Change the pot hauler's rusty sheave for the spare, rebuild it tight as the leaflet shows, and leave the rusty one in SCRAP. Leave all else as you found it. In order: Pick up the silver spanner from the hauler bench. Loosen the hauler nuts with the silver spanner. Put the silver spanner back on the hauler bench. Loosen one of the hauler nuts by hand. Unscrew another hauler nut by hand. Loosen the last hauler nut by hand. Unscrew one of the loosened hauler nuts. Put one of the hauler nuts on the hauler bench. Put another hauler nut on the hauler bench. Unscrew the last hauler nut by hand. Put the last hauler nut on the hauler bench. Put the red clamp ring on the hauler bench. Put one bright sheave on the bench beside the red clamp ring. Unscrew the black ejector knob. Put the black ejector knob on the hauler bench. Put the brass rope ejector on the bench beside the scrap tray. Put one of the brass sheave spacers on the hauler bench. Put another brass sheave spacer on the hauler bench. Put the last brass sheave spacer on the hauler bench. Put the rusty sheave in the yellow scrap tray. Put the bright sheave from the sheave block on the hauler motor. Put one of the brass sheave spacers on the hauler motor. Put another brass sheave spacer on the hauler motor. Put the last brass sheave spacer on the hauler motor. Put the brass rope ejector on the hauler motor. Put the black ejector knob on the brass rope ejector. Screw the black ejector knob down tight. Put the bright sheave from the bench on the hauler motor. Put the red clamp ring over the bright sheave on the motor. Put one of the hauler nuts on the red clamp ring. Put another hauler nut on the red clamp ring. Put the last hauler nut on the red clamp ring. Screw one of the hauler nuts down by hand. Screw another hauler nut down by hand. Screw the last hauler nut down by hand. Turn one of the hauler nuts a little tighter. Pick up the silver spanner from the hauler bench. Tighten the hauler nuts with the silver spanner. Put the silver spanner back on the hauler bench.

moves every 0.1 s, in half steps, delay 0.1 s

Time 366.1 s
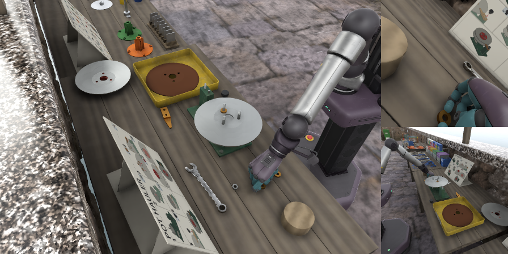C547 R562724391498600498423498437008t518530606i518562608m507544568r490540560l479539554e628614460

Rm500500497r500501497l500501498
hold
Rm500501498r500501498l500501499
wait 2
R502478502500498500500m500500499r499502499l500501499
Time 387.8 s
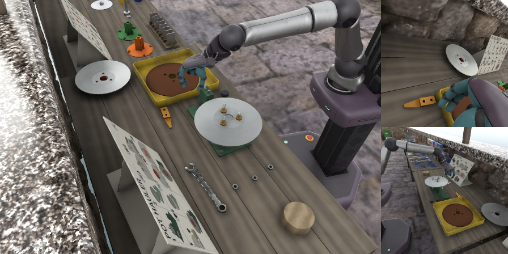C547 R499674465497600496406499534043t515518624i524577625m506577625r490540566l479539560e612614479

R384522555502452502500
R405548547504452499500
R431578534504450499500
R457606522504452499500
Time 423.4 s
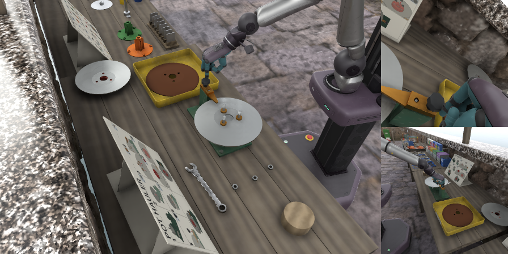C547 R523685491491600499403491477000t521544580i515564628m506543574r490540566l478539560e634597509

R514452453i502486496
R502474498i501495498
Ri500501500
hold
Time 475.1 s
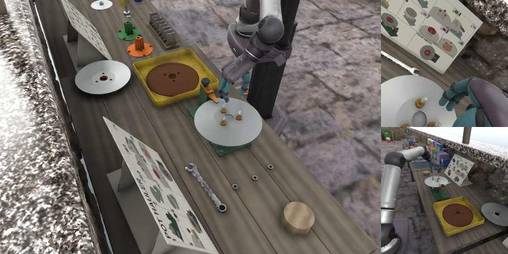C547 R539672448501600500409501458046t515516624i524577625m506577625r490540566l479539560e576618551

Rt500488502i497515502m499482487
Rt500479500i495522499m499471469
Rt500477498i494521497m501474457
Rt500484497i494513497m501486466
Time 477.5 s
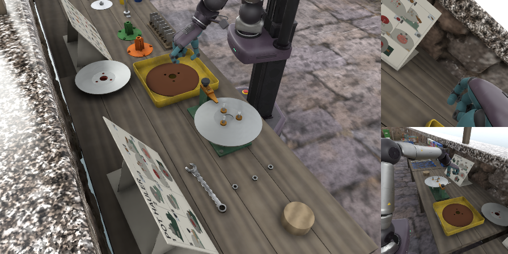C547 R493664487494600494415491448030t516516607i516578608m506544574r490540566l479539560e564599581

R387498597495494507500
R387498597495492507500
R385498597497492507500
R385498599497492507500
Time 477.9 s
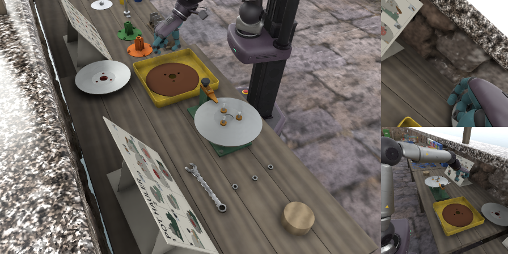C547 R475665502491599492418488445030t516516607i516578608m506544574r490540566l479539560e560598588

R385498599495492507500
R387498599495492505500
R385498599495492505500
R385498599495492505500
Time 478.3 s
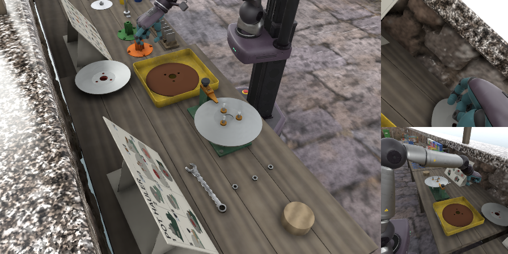C547 R459665515488599489420484442030t516516607i516578608m506544574r490540566l479539560e554598592

R385498599495492507500
R387498599495492507500
R387500597497492507500
R389510596497492507500
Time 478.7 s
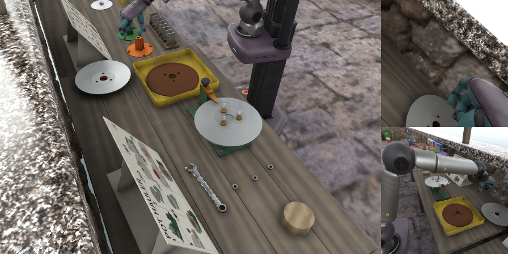C547 R441665530486598487423481439030t516516607i516578608m506544574r490540566l479539560e545600598

R396530589495492507500
R419566573495490507500
R444600552493490507500
R471628529495490507500
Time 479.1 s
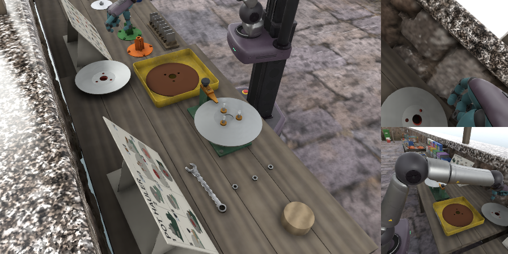C547 R426670543484597484427477436030t516516607i516578608m506544574r490540566l479539560e533605605

R488640514495492507500
R497638507495494507500
R503628504497494505500
R503604504497496505500
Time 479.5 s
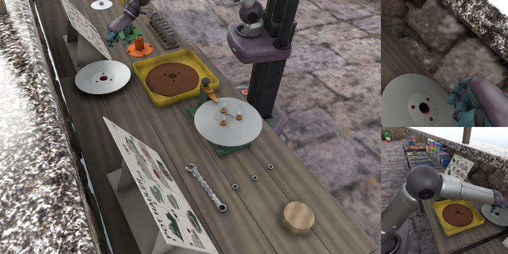C547 R423691545481596481431473433030t516516607i516578608m506544574r490540566l479539560e522612612

R502578502
R502546502498498502500
hold
hold
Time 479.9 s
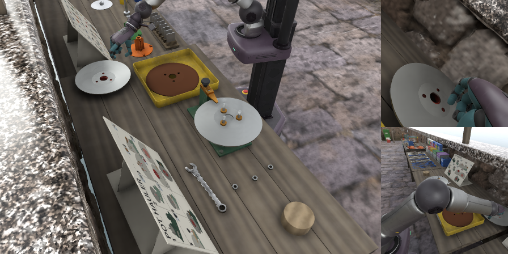C547 R423704545480596480432471432030t516516607i516578608m506544574r490540566l479539560e515619619

hold
hold
Ri501499501m500497500
Ri505492505m500497505
Rm499504511
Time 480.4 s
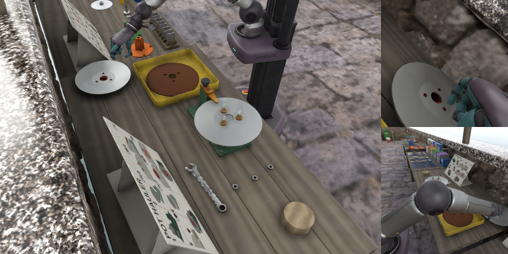C547 R423704545480596480432471432029t516516607i517577608m506542575r490540566l479539560e514619619

Ri503498504m499505512
Ri501510504m499507512
Ri501512504m500508512
Ri501510503m500510512
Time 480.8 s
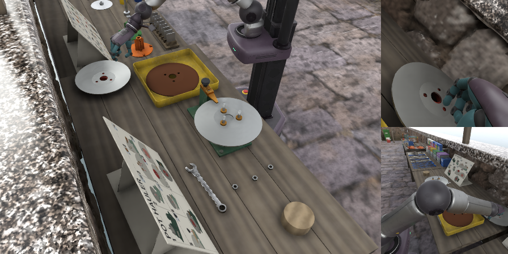C547 R423704545480596480432471432032t516516607i521578615m505548590r490540566l479539560e514619619

Ri500507503m500511511
Ri500506503m500513510
Ri500506502m500514509
Ri500506502m500515508
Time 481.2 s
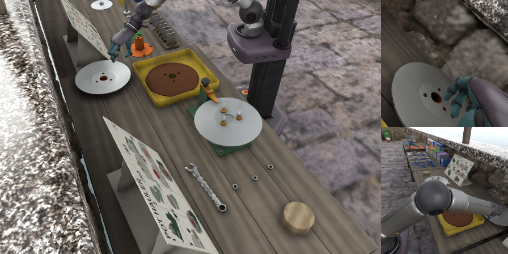C547 R423704545480596480432471432044t516516607i521588619m505562605r490540566l479539560e514619619

Ri500507501m500516507
Ri500506501m499517505
Ri500506501m499518504
Ri500506501m500515503
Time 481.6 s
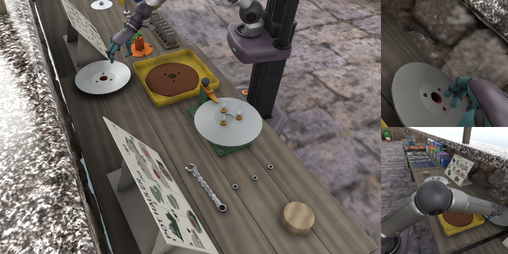C547 R423704545480596480432471432061t516516607i522598621m504587615r490540566l479539560e514619619

Ri500506500m500510503
Ri500507500m500507503
R502498500i501506500m500506503
Ri501506499m500507503
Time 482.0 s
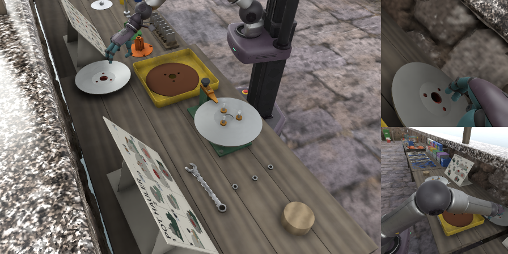C547 R423704545480596480432471432072t516516607i522607622m504599619r490540566l479539560e514619619

Ri501507498m500507502
R500498500i500507498m500507502
Ri500505499m500507501
Ri500505498m500507501
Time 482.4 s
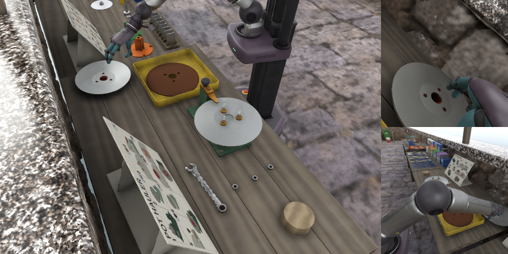C547 R423704545480596480432471432080t516516607i523615620m504607621r490540566l479539560e514619619

Ri500506498m500507501
Rm500507500
R502504502m500507500
R505516503m500507500
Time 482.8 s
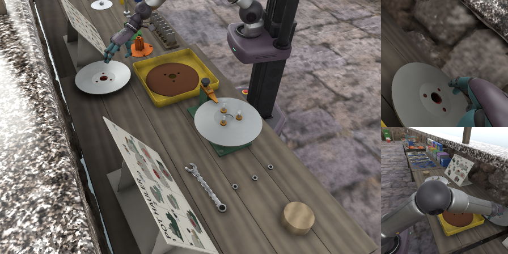C547 R423704545480596480432471432088t516516607i523621617m504618622r490540566l479539560e514619619

R505526505m500506500
R505532505
R503532506
R505532503
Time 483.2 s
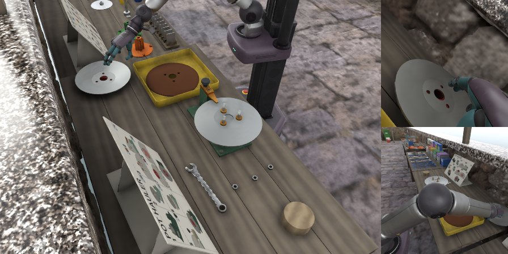C547 R423709545480596480432471432091t516516607i523621617m504624622r490540566l479539560e512621621

R505534503
R502534502
R502534502
R500534500
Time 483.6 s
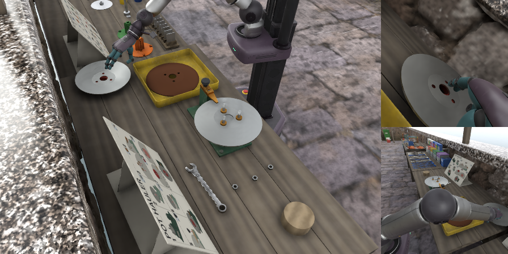C547 R424714546480596480432471432091t516516607i523621617m504624622r490540566l479539560e510625623

R495530497
R490526490
R482516481
R478508475
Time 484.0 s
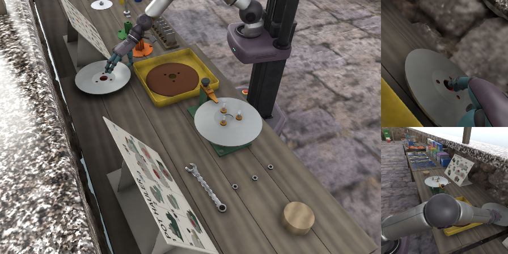C547 R423718545480596480432471432091t516516607i523621617m504624622r490540566l479539560e508628623

R476502476502500500500
R480500479504500497500
R485498484509500492500
R490496492514500485500
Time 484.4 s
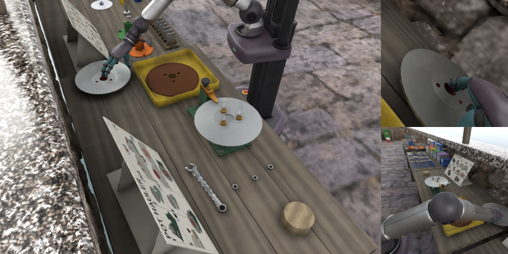C547 R419719541481596481432473432091t516516607i523621617m504624622r490540566l479539560e506630618

R497492496521500478500
R500490498528500473500e528484378
R500482500533502470500
R498472498535502468500
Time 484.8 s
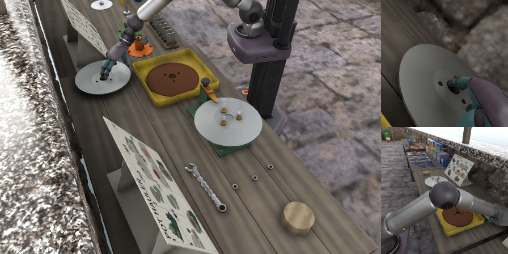C547 R419720541492599491430488429092t516515607i523621617m504624622r490540566l479539560e508627604

R498462498537502465500
R498460500537500465500
R500462500537500465500
R500464500535500468500i501500501m500499500
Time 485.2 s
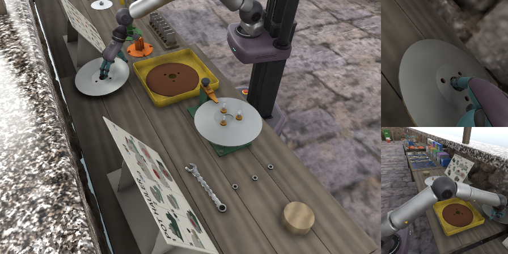C547 R419716541510599509430513430093t517515607i522622616m504624622r490540566l479539560e509630589

R502470502530500473500i502499501m499499499
R502474502523500478500i503496503m499498499
R505484503518500485500i503492505
Ri502489507
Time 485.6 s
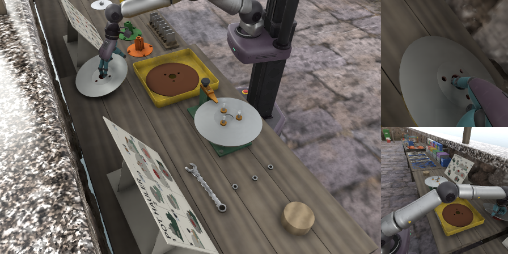C547 R419711541524594523433533433093t517516607i523625615m504622621r490540566l479539560e505641581

hold
hold
hold
hold
hold
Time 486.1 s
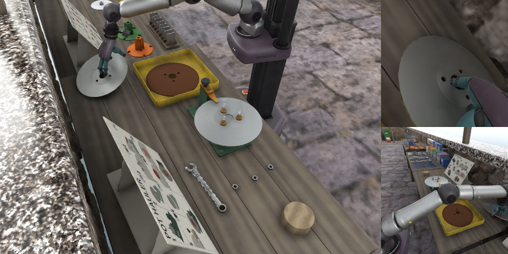C547 R419710541525594524433535434092t517515607i523622616m504622621r490540566l479539560e505642581

Rt499505499i492477510m500449498l500500499
Rm501423466r500500498l500501498
Ri496479509m501432451r500500497
Rt497508498i502482508l501501498
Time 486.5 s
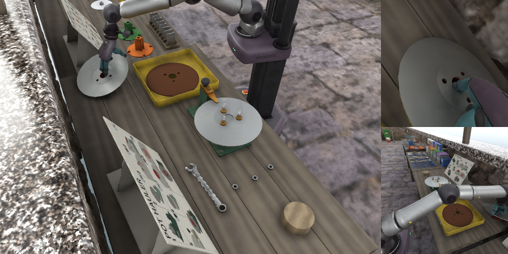C547 R420711540525594525434535433078t519511609i514617619m505591617r490540565l478539558e505642581

R501492508504502497500t494512497i504482508r500500497l501500498
R499490506
Rt493512496i504483507r500501498
hold
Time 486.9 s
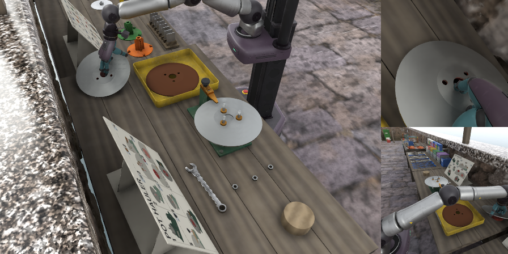C547 R420711541528592526435538434079t520507610i513617618m504586606r490541561l479540556e503645581

hold
hold
R500492502490502504500
R502492502481502505500
R502492502469504507500
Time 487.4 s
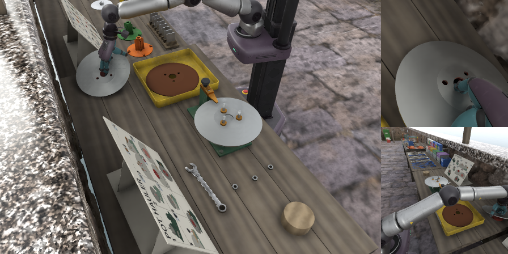C547 R420711542528592526435538434079t520507610i513617618m504585606r490541561l479540556e503645581

R502490502459506509500
R502486502451506510500
R502480502449506513500
R502456502456504516500
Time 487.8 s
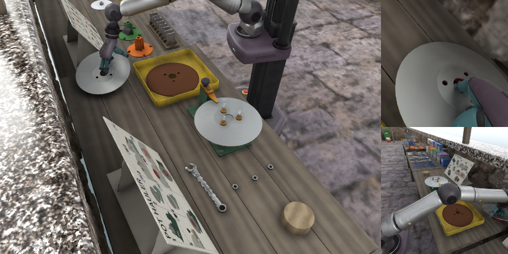C547 R420712541527596510433526431079t520507610i512617618m504585606r490541561l479540556e504638587

R502426500466502516500
R500394502476500514500
R502376502486498511500
R508362499490496510500
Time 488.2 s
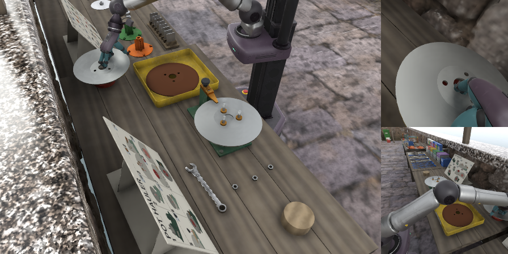C547 R420705540523597492431510429079t521507610i512617618m504585606r490541560l479540556e507630595

R522364488
R548378471495496507500
R574402457495494507500
R596432443497494505500
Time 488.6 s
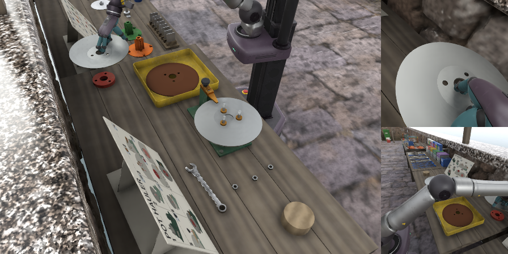C547 R422686539521597490432507427079t521507610i512617618m504585606r490541560l479540556e512624596

R608454435495492505500
R616472431
R618482429495492507500
R620486429495494507500
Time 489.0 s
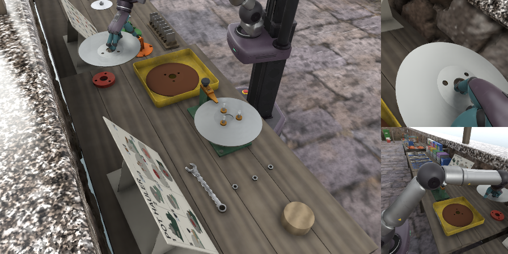C547 R438679529521597490434507425079t521507610i511617618m504585606r490541560l479540556e523614594

R620488429495494507500
R620488429495494505500
R620488429495494505500e564468485
R620488429495494505500
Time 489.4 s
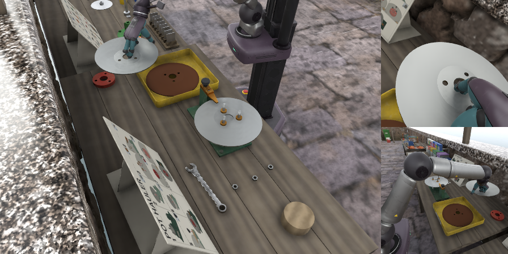C547 R458678516521597491437506423079t521507610i511617618m504585606r490541560l479540556e536605592

R620488429495494505500
R620488431495494505500
R620488431495494505500
R620488429495494505500
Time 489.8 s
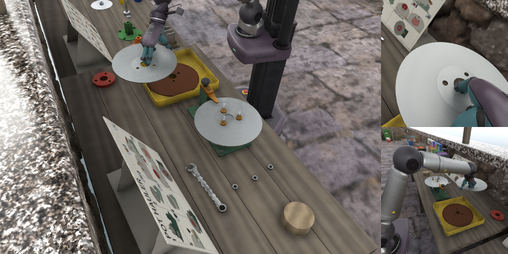C547 R474678505521597491439506421079t521507610i511617618m504585606r490541560l479540556e543603590

R620488429495494505500
R620488429495494505500
R620490429493494507500
R620488429493494507500
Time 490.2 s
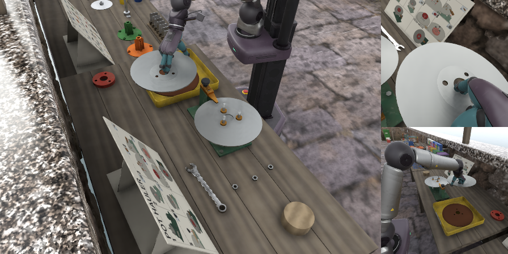C547 R495678492521597492442506419079t521507610i511617618m504585606r490541560l479540556e552600587

R622490428493494505500
R620488429495494505500
R620488429493494505500
R620488429493494505500
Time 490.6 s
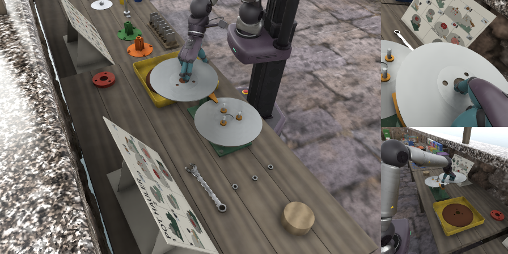C547 R513678481521597492444506417079t521507610i511617618m504585606r490541560l479540556e557600583

R620488429493494505500
R620488429495494505500
R620490429495494505500
R612492432495492505500
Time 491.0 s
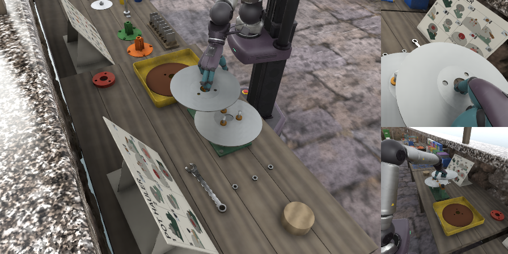C547 R532678469521598493447505415079t521507610i511617618m504585606r490541560l479540556e563601577

R601498440493492505500
R570514460492492503500
R539530479494494503500
R513540496494496503500
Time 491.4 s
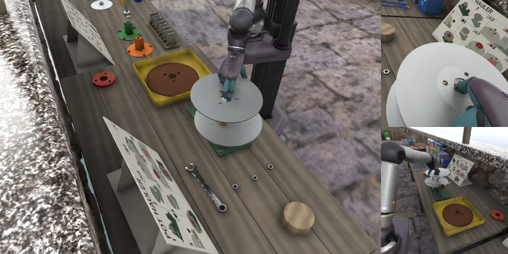C547 R545679460521598493450505413079t521507610i512617618m504585606r490541560l479540556e565603573

R500538502
R498524502
hold
R500496502
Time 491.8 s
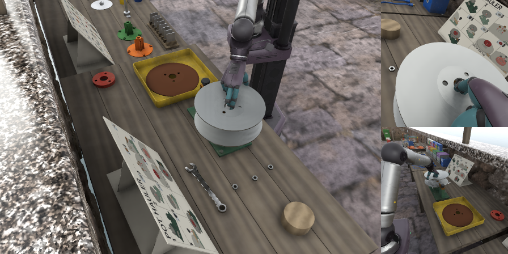C547 R547687459522597494452505412079t521507610i511617618m504585606r490541560l479540556e564605570

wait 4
R500486502
hold
hold
hold
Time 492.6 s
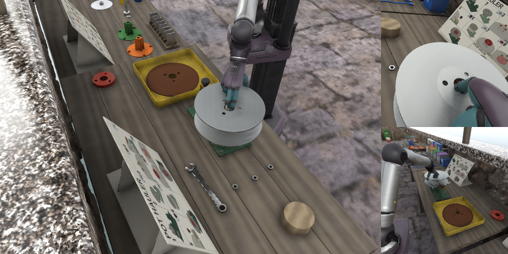C547 R547687459522597494452505413079t521507610i511617618m504585606r490541560l479540556e565605570

R499488504
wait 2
R500490502
R500494502492498503500
R500498502492496501500
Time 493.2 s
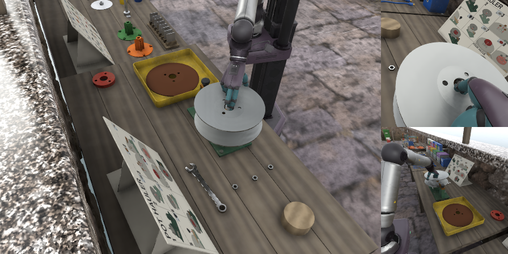C547 R547687459522597494452505412079t521507610i512617618m504585606r490541560l479540556e565604570

R500502502490494500500
R501506504
R501506504
R501506504
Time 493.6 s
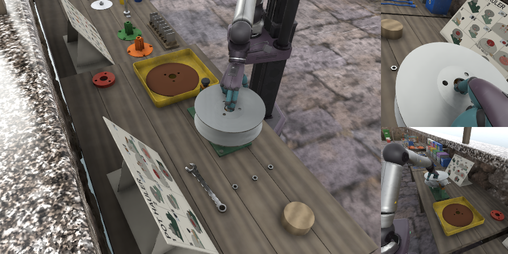C547 R547689459524597493454504411079t521507610i511617618m504585606r490541560l479540556e562605570

R500502502
hold
hold
R500490502
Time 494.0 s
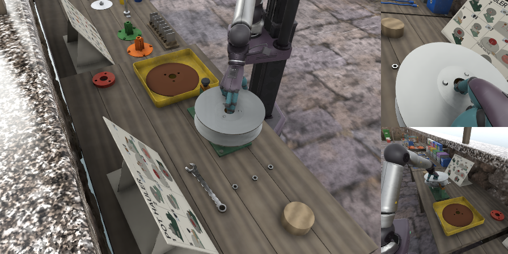C547 R547691459524597492455504411079t521507610i511617618m504585606r490541560l479540556e562605569

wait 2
R500488502500500500500
R500488502506500497500
R500486502513500492500
R500486502517502491500
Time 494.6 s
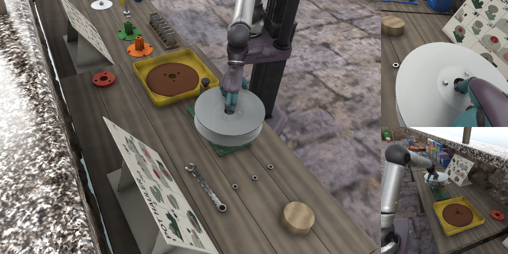C547 R547691459526596495455508411079t521507610i511617618m504585606r490541560l479540556e561606569

R500486500515502491500
R500486502511502494500
R498488502504500497500
hold
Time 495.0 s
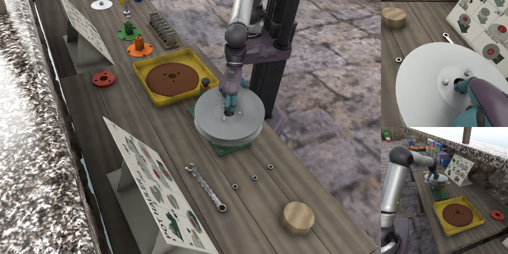C547 R548691459532594505455521413079t521507610i511617618m504585606r490541560l479540556e560608565

hold
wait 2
Rt495510498i500503499m501474489r500500501
Rt496508499i500504498m500505502
Rt495508498i502505497
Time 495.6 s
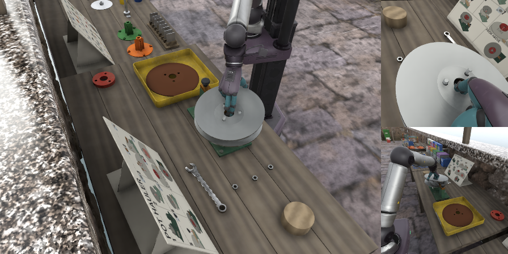C547 R548691459534594507456522413079t521507610i511617618m503585607r490541561l479540556e559609565

Ri506503499m503506502
R498488500t496504498i505498502m504507501
Rt498502500m504508500
Ri501496503m504508500
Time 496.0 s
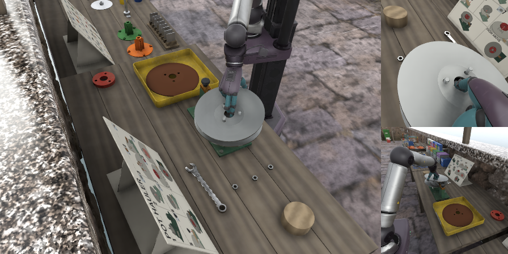C547 R548691460534594507455522413083t519511609i514623615m504596613r490541561l479540556e559609565

Rt499502500i500498501m504508499
Ri500501500m503508499
Ri500502499m498502501
Rm496498503
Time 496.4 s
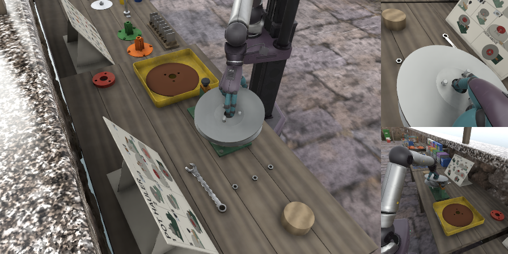C547 R548689459532595504455519413090t518511610i517622616m506610613r490541561l479540556e560608566

R500508502507500495500m498499502
R498500502i501501500m500502501
R500508502m501503501
Rm501503501
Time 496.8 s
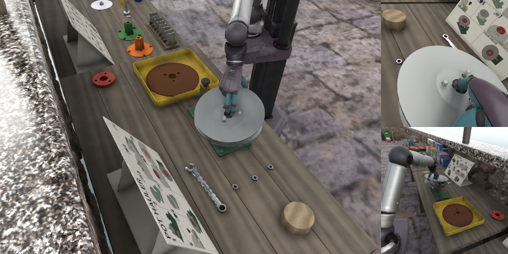C547 R548690459533594505455520413090t518511610i516622616m503609615r490541561l479540556e559608565

R498498502i502502499m500503501
Ri503502499m500503500
Ri503502499m500504500
Ri503501500
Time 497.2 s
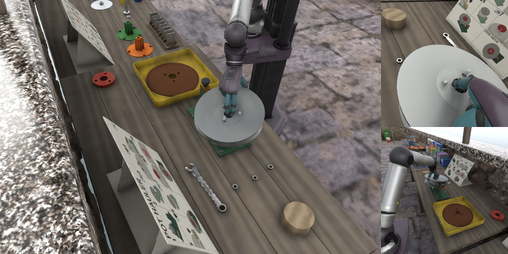C547 R548689460533594505455521413093t518511610i518623615m504614616r490541561l479540556e559609565

Ri503501500m500503500
Ri503501500m500503500
Re475508496
Re461510499
Re450512503
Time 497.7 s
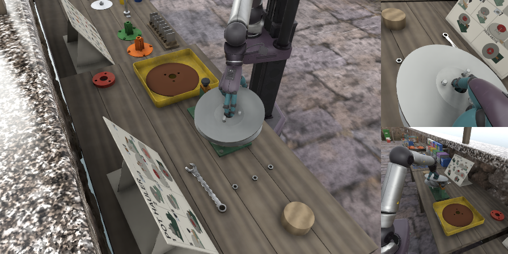C547 R548689460533594505454521414095t518511610i519623615m504619616r490541561l479540556e559609565

R500500500502498500500e448514503
R500500502502498502500e452514502
R500502502499500508500
R503504504499502516500
